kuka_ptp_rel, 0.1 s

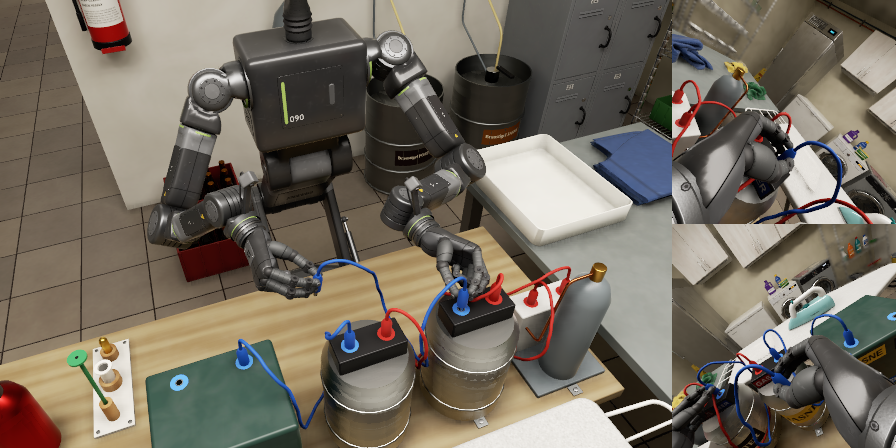R joints 26 30 -14 120 29 -58 90, 547 -155 321, 49 80 -36, 85 -52 0, 11, tips 13 32 124, 24 59 125, 6 58 125, -10 43 56, -22 42 51. L joints 51 18 -56 94 -26 -74 152, 656 81 311, 90 -41 -18, -42 -91 -3, 10, tips 14 -35 124, 24 -59 126, 7 -60 125, -10 -43 56, -22 -42 51. Torso joints 307. Base. Camera 1150 -304 1002, -71 23 -67, 34 94 -3

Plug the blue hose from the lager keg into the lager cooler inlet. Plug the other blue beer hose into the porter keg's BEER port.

R: GRIP(0.0)
L: PTP_REL {A1 -0.33, A2 -0.11, A3 -0.07, A4 -0.27, A5 -0.42, A6 0.25, A7 0.31}
L: GRIP(0.0)
L: SET_thumb({thumb_x 1.1, thumb_y -2.7, thumb_z -2.2})
L: SET_index({index_x -0.5, index_y 2.0, index_z -1.8})
L: SET_middle({middle_x 0.0, middle_y 1.6, middle_z -1.5})
